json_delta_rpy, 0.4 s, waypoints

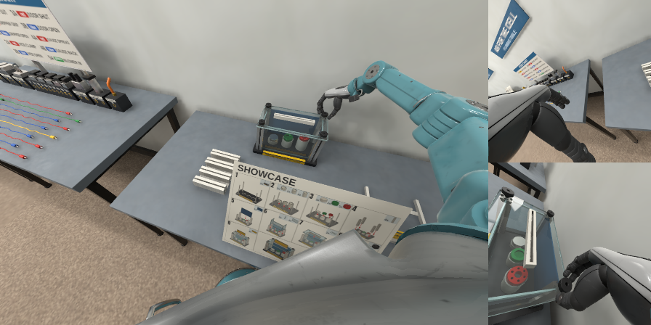R 575 -563 965, 0 0 -100, 98 18 0, 32, tips 15 24 125, 24 70 125, 6 70 125. L 424 377 1213, 0 0 -100, -100 0 0, 96, tips 15 12 123, 21 -106 124, 4 -106 125. Base. Head -20 52. Camera 128 -26 1390, 58 -21 -79, -34 -94 0

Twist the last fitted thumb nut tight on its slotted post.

{"right": {"position": {"x": -0.6, "y": 0.0, "z": -0.2}, "rotation": {"roll": 0.0, "pitch": -0.1, "yaw": -0.8}, "grip": 0.09, "thumb": {"thumb_x": 0.0, "thumb_y": 8.2, "thumb_z": -0.5}, "index": {"index_x": 0.0, "index_y": -5.3, "index_z": 0.0}, "middle": {"middle_x": 0.0, "middle_y": -5.0, "middle_z": 0.0}}, "left": {"position": {"x": -0.1, "y": 0.0, "z": 0.0}}, "base": {"forward": -0.1, "left": -0.1, "turn_left": 0.0}}
